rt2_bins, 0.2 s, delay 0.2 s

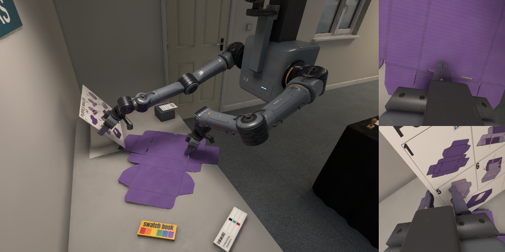R 837 -246 160, 60 -34 -72, -49 -87 0, 43. L 447 -47 20, 33 -22 -92, -55 -83 0, 0. Base. Camera 825 726 760, -38 -75 -55, -90 44 2

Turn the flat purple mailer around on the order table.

0 128 128 128 128 128 128 142 128 128 128 128 128 128 241 128 128 128
